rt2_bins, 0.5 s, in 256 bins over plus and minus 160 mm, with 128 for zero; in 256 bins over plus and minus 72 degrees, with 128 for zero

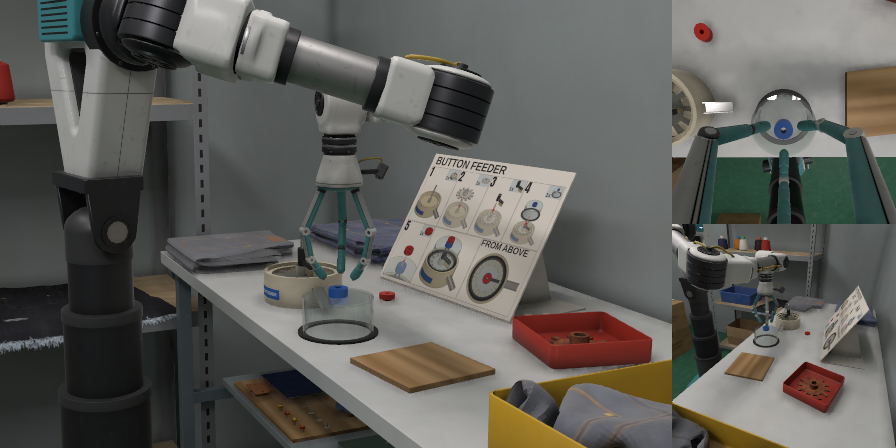R 401 -82 110, 0 0 -100, -68 -74 0, 47, tips 0 -30 199, 26 15 200, -26 15 199. Base. Camera -539 -1318 467, 59 79 -17, 80 -60 0

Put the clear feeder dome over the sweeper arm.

0 127 128 107 128 128 128 197 128 132 128 124 126 128 131 126 128 128 128 128
